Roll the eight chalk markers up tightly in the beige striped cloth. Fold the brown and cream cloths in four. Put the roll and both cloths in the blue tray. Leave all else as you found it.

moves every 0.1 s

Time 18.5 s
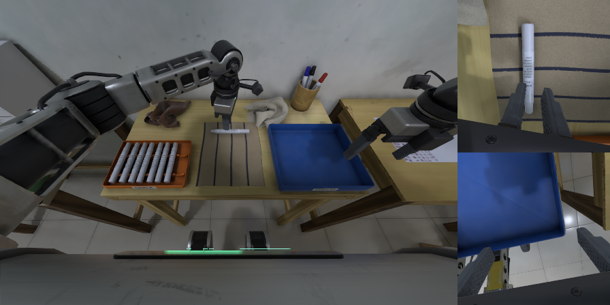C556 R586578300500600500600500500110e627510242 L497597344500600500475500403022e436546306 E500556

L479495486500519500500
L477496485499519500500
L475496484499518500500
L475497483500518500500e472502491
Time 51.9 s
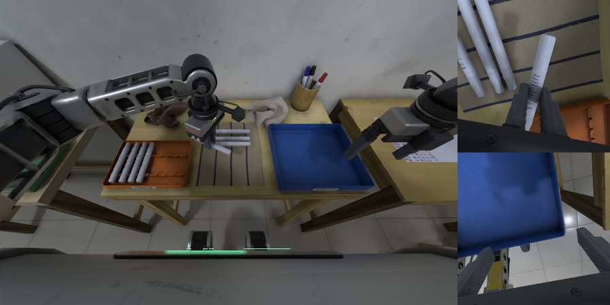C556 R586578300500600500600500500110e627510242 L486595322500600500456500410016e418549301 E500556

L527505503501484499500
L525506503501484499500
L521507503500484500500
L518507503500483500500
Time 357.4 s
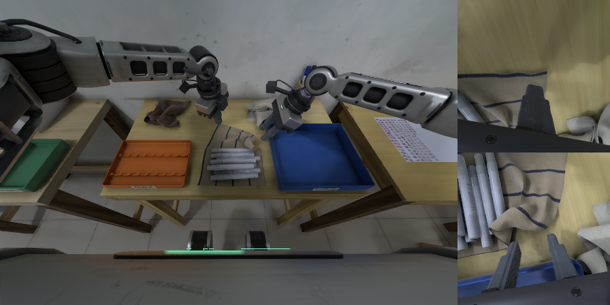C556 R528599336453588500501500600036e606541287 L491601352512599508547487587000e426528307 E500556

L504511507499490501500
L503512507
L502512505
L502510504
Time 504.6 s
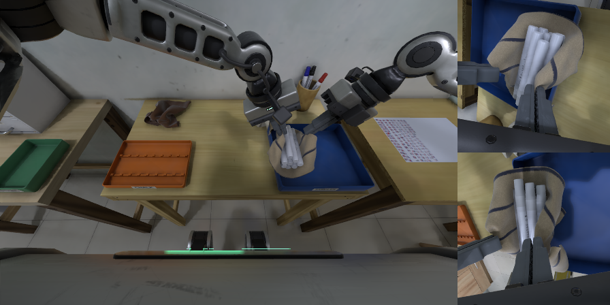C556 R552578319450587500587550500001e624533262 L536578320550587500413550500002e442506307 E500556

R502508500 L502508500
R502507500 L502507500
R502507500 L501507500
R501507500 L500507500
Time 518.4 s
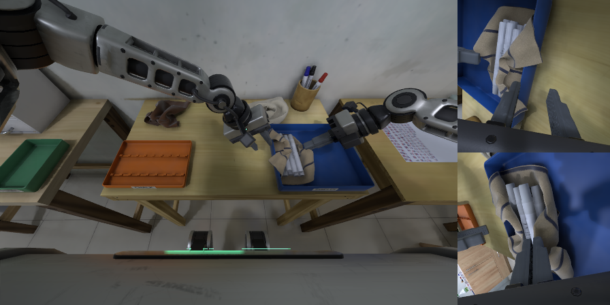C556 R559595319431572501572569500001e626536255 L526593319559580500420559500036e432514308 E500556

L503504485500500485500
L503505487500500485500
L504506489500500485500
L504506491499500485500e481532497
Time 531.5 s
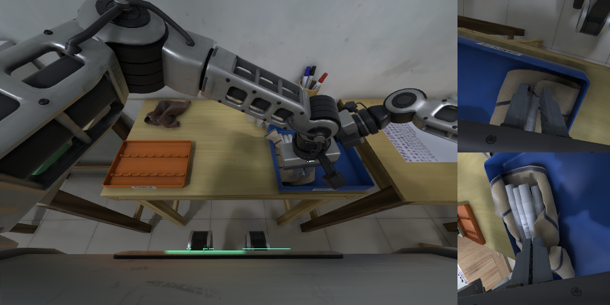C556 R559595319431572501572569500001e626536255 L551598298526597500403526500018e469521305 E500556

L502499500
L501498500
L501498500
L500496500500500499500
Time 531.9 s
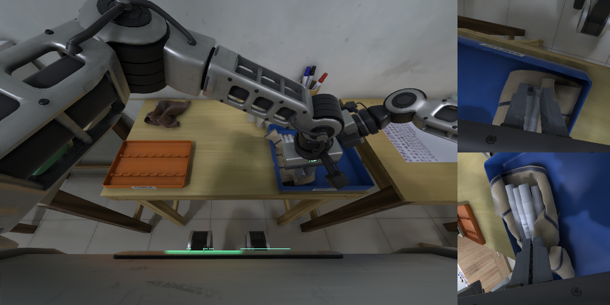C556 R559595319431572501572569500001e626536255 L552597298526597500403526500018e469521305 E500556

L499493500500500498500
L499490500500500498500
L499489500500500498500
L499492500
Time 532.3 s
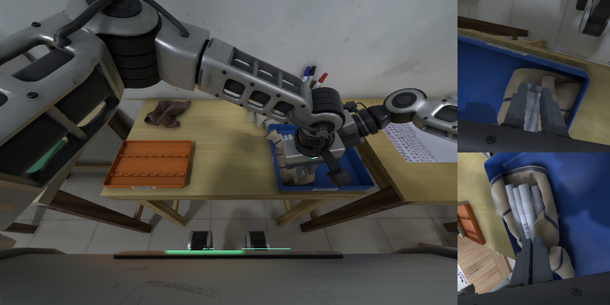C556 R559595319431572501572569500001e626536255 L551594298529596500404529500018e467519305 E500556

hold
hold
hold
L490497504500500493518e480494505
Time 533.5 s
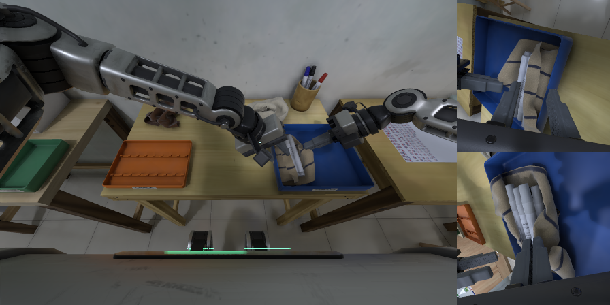C556 R559595319431572501572569500001e626536255 L535589308566575500425566500036e430524308 E500556

L485501520500500492500
L486502522500500492500
L487501524500500492500
L488502525500500492500
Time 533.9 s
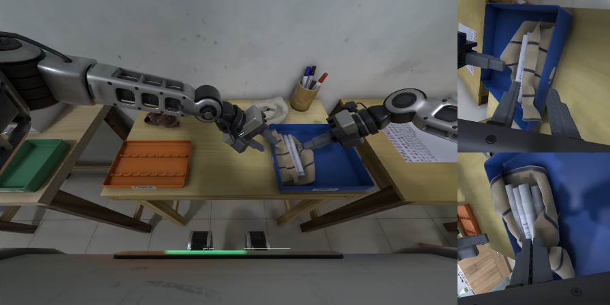C556 R559595319431572501572569500001e626536255 L529589317574567500433574500036e420530306 E500556

L489504527500500493500
L490505528500500493500
L491505527500500492500
L494503517
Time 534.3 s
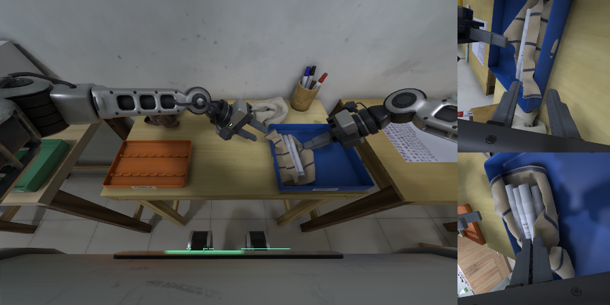C556 R559595319431572501572569500001e626536255 L524591328581558500442581499036e415542302 E500556

hold
L501499501
hold
L501502501
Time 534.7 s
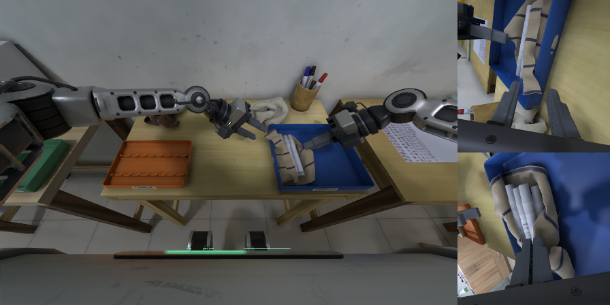C556 R559595319431572501572569500001e626536255 L524591330582557500443582500036e415544301 E500556

L502508505
L503514510
L504516512
L505515511
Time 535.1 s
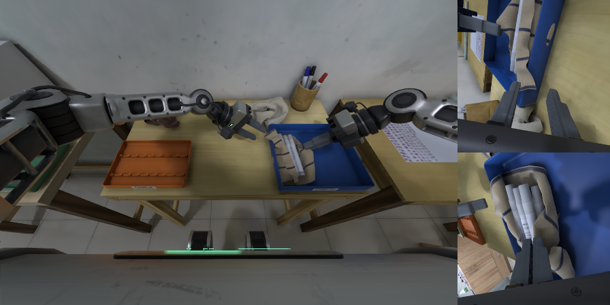C556 R559595319431572501572569500001e626536255 L525597334582557500443582500036e418548301 E500556

L506512509
L507509506
L507506503
L509504501
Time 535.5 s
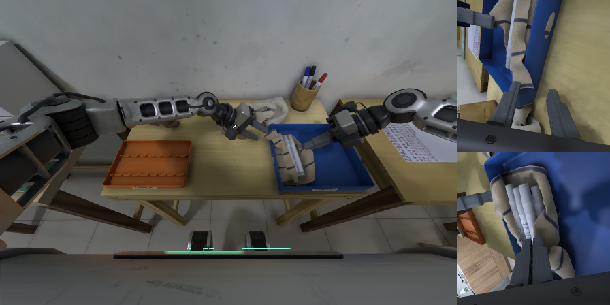C556 R559595319431572501572569500001e626536255 L528600336582557500443582500036e422551302 E500556

L510503501
L511502501
L511502501
L511502500
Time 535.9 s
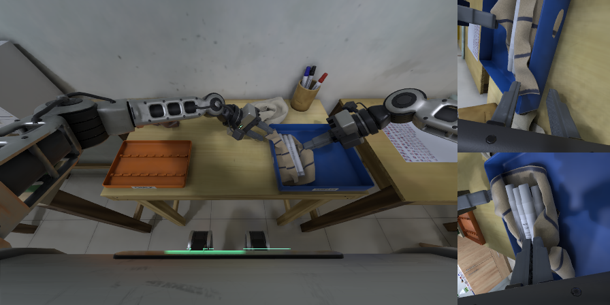C556 R559595319431572501572569500001e626536255 L532601337582557500443582500036e426552303 E500556

L509501500
L507500500
L504498500
L502497500
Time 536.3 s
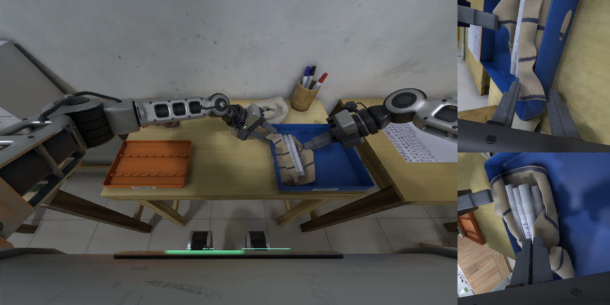C556 R559595319431572501572569500001e626536255 L536601336582557500443582500036e429552303 E500556

L502495500
L502492500
L501490500
L500490500e498491503
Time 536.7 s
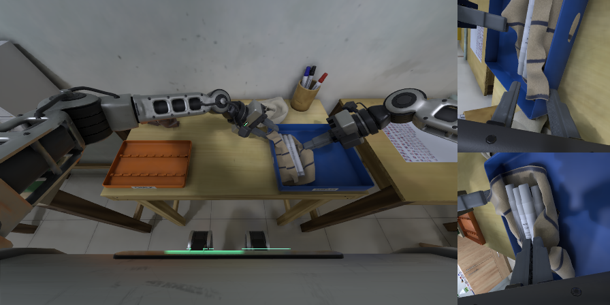C556 R559595319431572501572569500001e626536255 L536597336582557500443582500036e429550304 E500556

L500494500e499493502
Le500497501
hold
L500500500
hold
L500500500500500500497
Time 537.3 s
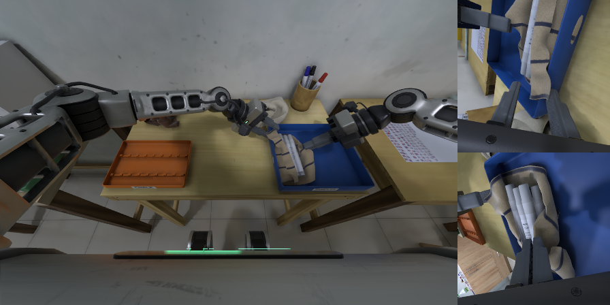C556 R559595319431572501572569500001e626536255 L536596336582557500443582500036e429548304 E500556

L500500500
L500500500500500500497
hold
L500500500500500500497
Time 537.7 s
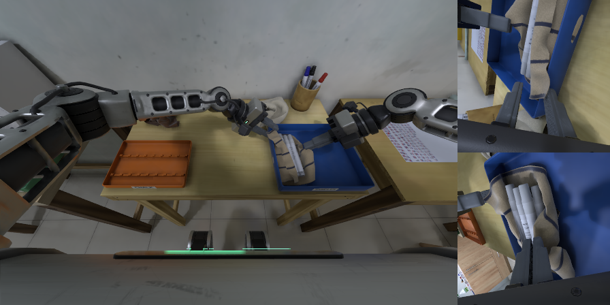C556 R559595319431572501572569500001e626536255 L536596336582557500443582500030e429548304 E500556

hold
L500500500500500500497
hold
L500500500500500500497
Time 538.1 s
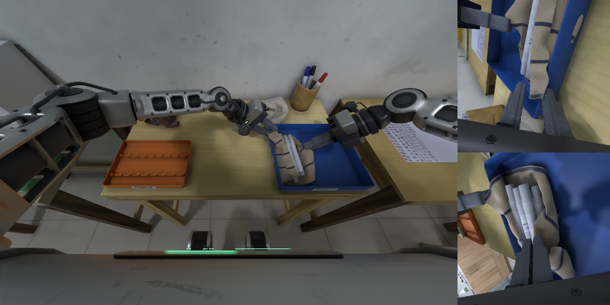C556 R559595319431572501572569500001e626536255 L536596337582557500443582500024e429548304 E500556

hold
L500500500500500500497
hold
L500500500500500500497
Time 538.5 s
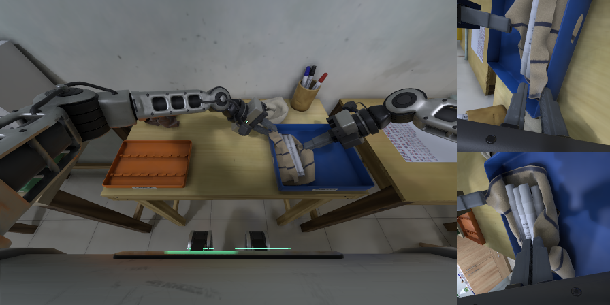C556 R559595319431572501572569500001e626536255 L536596337582557500443582500018e429548304 E500556

hold
L500500500500500500497
hold
L500500500500500500497
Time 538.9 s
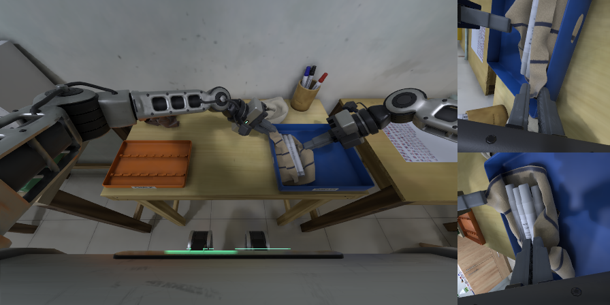C556 R559595319431572501572569500001e626536255 L536596337582557500443582500012e429548304 E500556

hold
L500500500500500500497
hold
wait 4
L500499500
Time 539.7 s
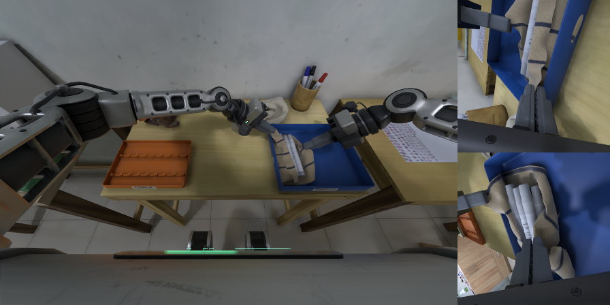C556 R559595319431572501572569500001e626536255 L536596337582557500443582500002e429548304 E500556

hold
hold
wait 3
L501500500
hold
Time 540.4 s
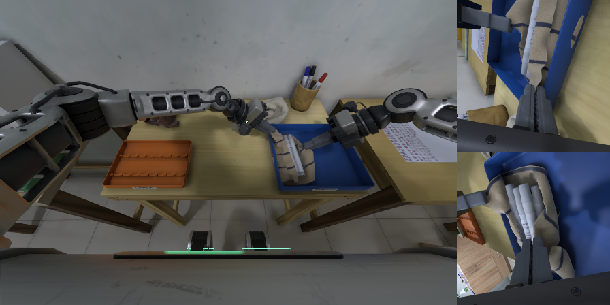C556 R559595319431572501572569500001e626536255 L536596336582557500443582500002e429548305 E500556

hold
hold
hold
L501499500
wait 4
L501500500
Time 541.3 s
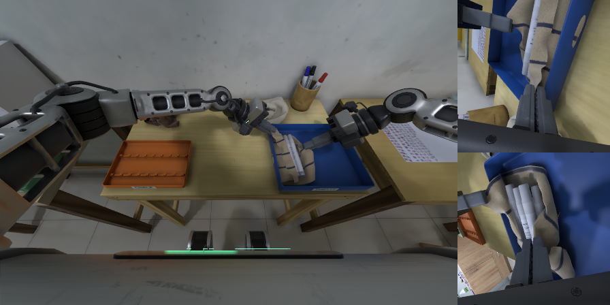C556 R559595319431572501572569500001e626536255 L537596337582557500443582500002e429548305 E500556

hold
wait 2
L501500500
hold
hold
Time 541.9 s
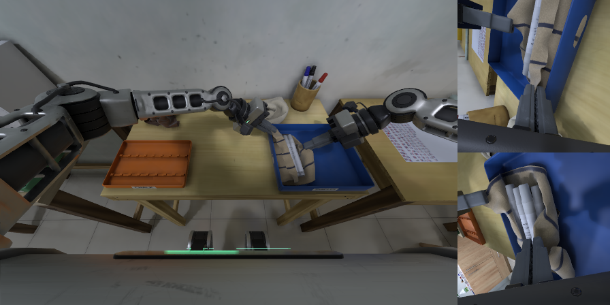C556 R559595319431572501572569500001e626536255 L537596337582557500443582500002e430548305 E500556

L501499500
hold
hold
hold
L502498500500500503500
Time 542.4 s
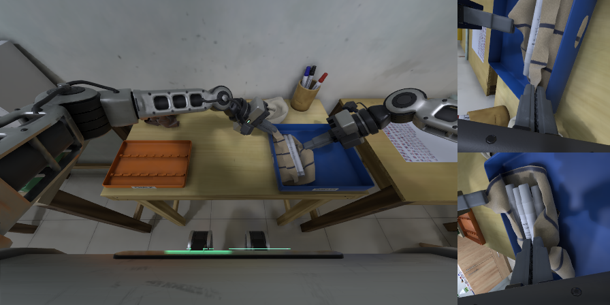C556 R559595319431572501572569500001e626536255 L538596337582557500443582500002e430548305 E500556

L503495501500500506500
L504494502500501507500
L504495503500500508500
L504496502500500508500
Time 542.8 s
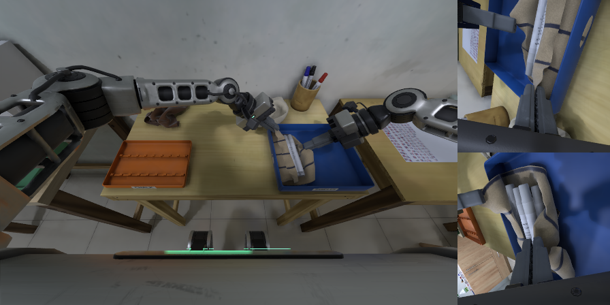C556 R559595319431572501572569500001e626536255 L539593337576565500435576500002e434541307 E500556

L504496502500500508500
L505498502500500508500
L505499502500500508500
L505499502500500508500
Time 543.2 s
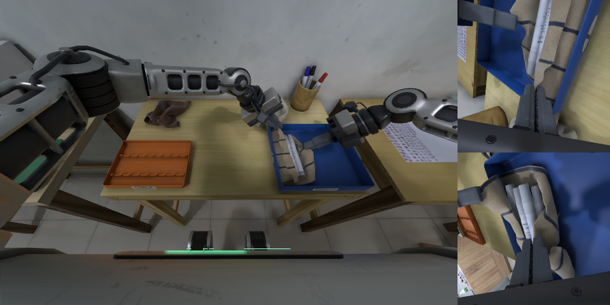C556 R559595319431572501572569500001e626536255 L541592338568574499426568500002e440535309 E500556

L505500502500500509500
L506500502501500509500
L506501502501500509500
L506501503500500510500
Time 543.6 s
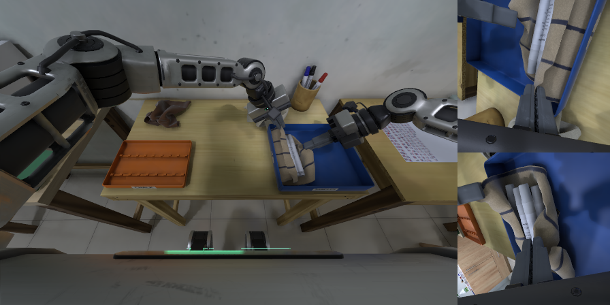C556 R559595319431572501572569500001e626536255 L543592339558582500418558500002e448531309 E500556

L506502503500500510500
L507502502500500509500
L507502502500500509500
L507503502500500510500
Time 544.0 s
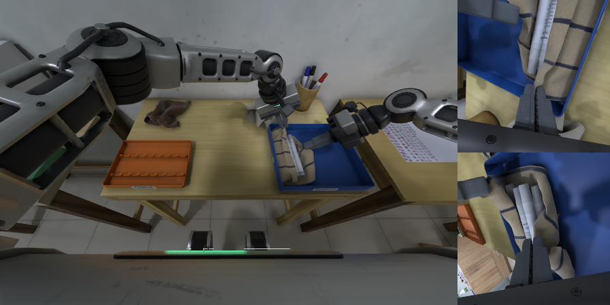C556 R559595319431572501572569500001e626536255 L546593340547588500412547500002e459529308 E500556

L507504502500500509500
L505502501500500505500
hold
hold
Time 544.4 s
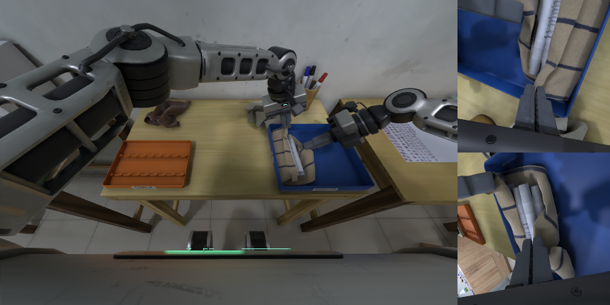C556 R559595319431572501572569500001e626536255 L548594341538593499407538500002e466528306 E500556

hold
L502501501
L503502502501500499500
L504502502
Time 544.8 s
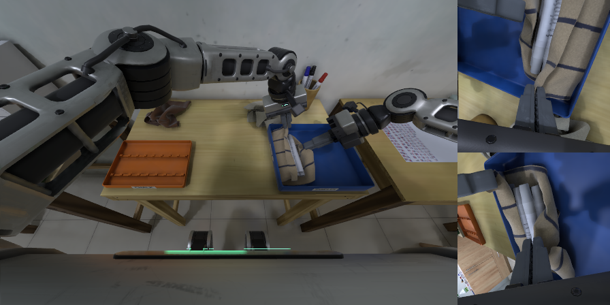C556 R559595319431572501572569500001e626536255 L549595341539592500408539501002e467529306 E500556

L504502502500500499500
L504502502
L503502502500500499500
L503502502500500498500
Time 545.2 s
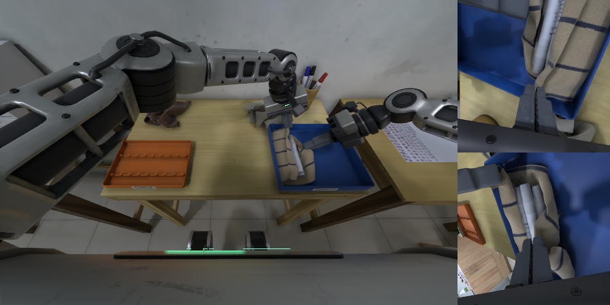C556 R559595319431572501572569500001e626536255 L551595342540592500408540500002e468530305 E500556

L503502502
L503502502500500499500
L503502501500500499500
L503503501
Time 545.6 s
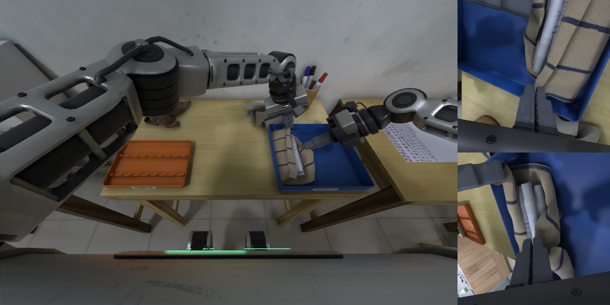C556 R559595319431572501572569500001e626536255 L552596343541591500409541500002e469532305 E500556

L503503501500500499500
L503502501500500498500
L503502501
L502502501
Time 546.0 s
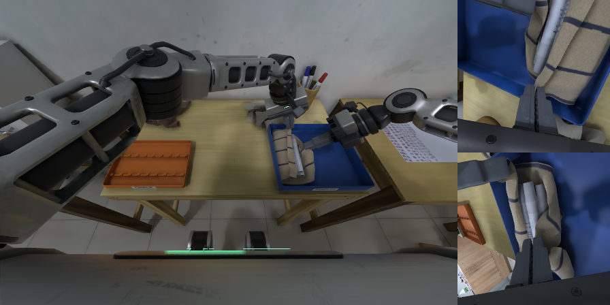C556 R559595319431572501572569500001e626536255 L553597343543590500410543500002e470533304 E500556

L502502500500500499500
hold
L501501501
hold
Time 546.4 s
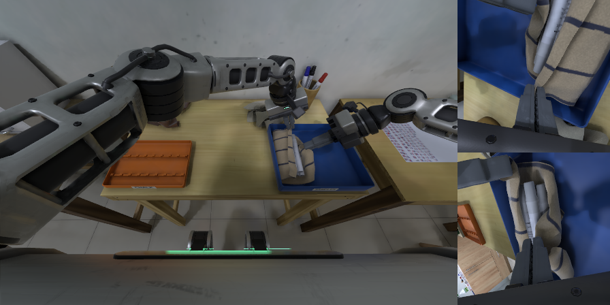C556 R559595319431572501572569500001e626536255 L554598343544590500410544500002e471534304 E500556

hold
hold
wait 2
L501500500500500500516
L502499500
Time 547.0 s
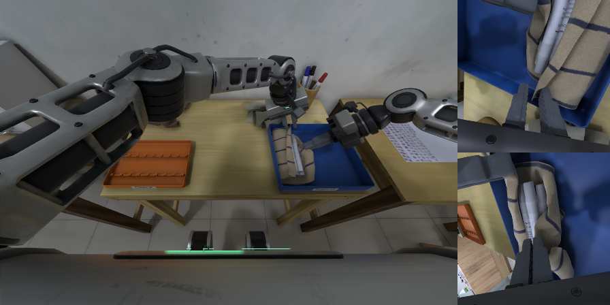C556 R559595319431572501572569500001e626536255 L554598343544590500410544500018e471534304 E500556

L503499499
L503499499
L501499500
L500498500
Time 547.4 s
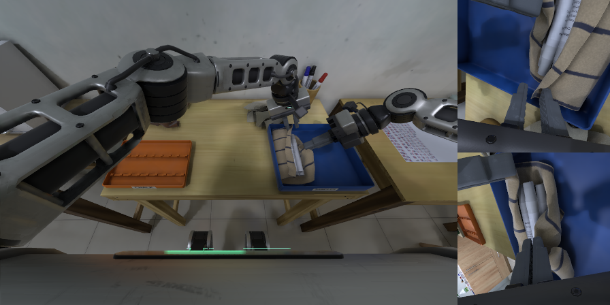C556 R559595319431572501572569500001e626536255 L555597343544590500410544500018e472534303 E500556

L499495500
L499493499
L498490498
L497489497
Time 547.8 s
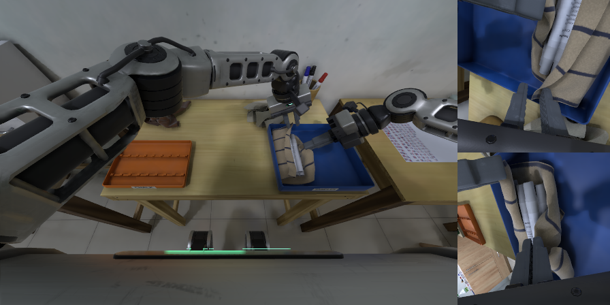C556 R559595319431572501572569500001e626536255 L554594342544590500410544500018e471532304 E500556

L498492498
hold
hold
L500494500
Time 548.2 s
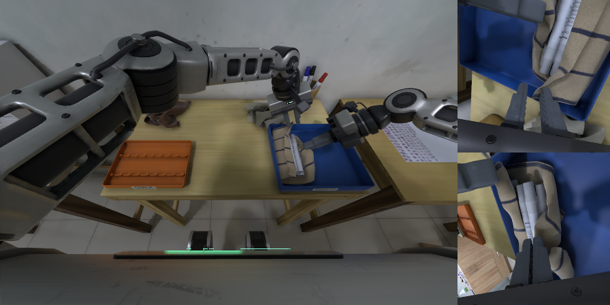C556 R559595319431572501572569500001e626536255 L554593342544590500410544500018e469530305 E500556

L499488499
L499488497
L498491494
L494494491
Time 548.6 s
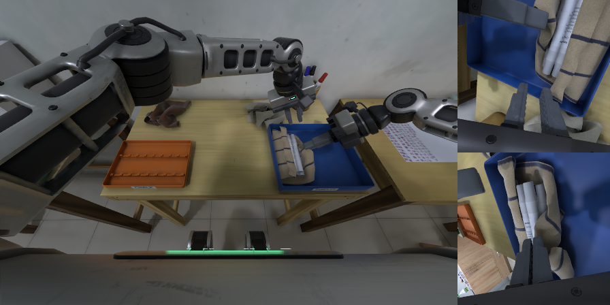C556 R559595319431572501572569500001e626536255 L553588340544590500410544500018e467527306 E500556

L490496488500500501500e484487504
L485498482
L483498478500500501500
L487499485
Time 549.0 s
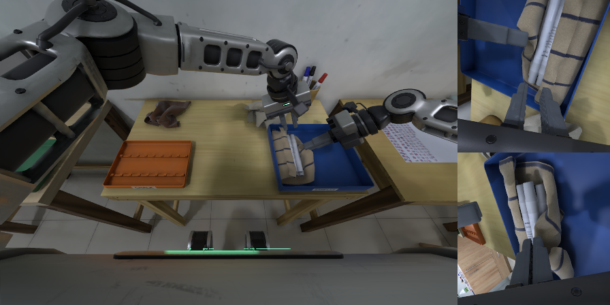C556 R559595319431572501572569500001e626537256 L548587334543590500410543500018e458522308 E500556

hold
hold
hold
L496503488500500501482
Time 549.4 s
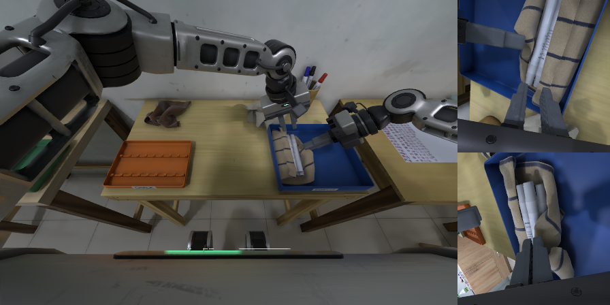C556 R559595319431572501572569500001e626537256 L546587332543590500410543500018e457521308 E500556

L492505477500500502500
L491506474500500502500
L492507476500500502500
L493508479
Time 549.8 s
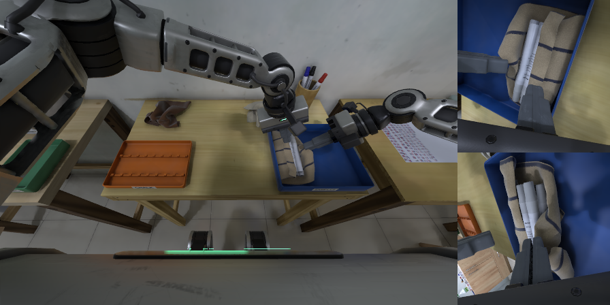C556 R559595319431572501572569500001e626537256 L543590322540592500408540500000e454517308 E500556

L494508482500500502500
L495508486
L497509488500500502500
L498511491
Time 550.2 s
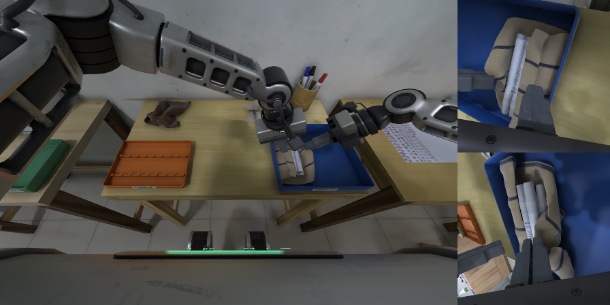C556 R559595319431572501572569500001e626537256 L541594315538593501407538500000e453516308 E500556

L499512492
L499512495e502503500
L500511497e502503500
L500508499e503503500
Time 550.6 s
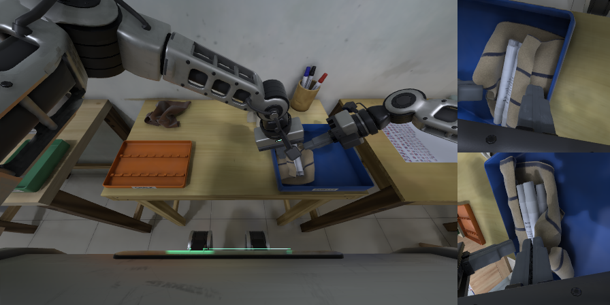C556 R559595319431572501572569500001e626537256 L541599313538593500407538500000e454517308 E500556

L500507499e502503500
L500505500e501503500
L500504500e501502500
Le501501500
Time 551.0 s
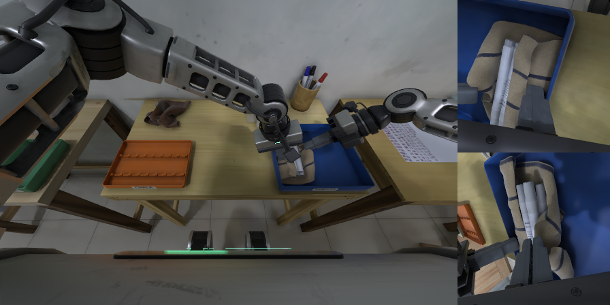C556 R559595319431572501572569500001e626536255 L541600313538593501407538500000e455518308 E500556

hold
hold
L502500500
L503500500
L504499500
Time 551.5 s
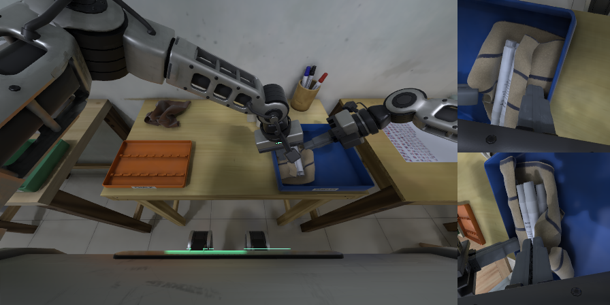C556 R559595319431572501572569500001e626536255 L541600313538593500407538500000e456518308 E500556

L504499500
L504499500
L504499500
L504499500
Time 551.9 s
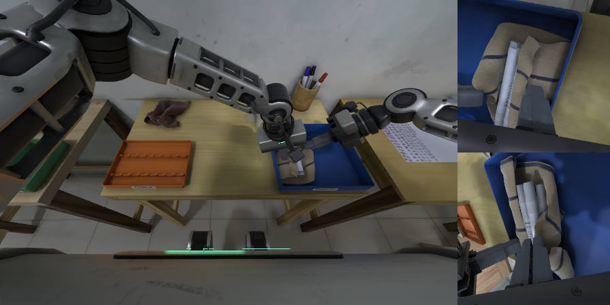C556 R559595319431572501572569500001e626536255 L543600313538593501407538500000e457519308 E500556

L504500500500500499500
L504500500
L504499500500500498500
L504499500
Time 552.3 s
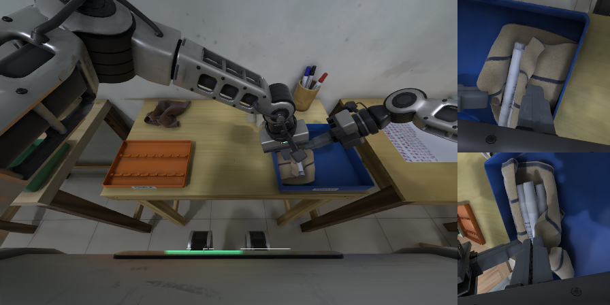C556 R559595319431572501572569500001e626536255 L544600313539592500408539500000e458519308 E500556

L504499501500500499500
L504499501500500499500
L504499500
L503499500500500499500
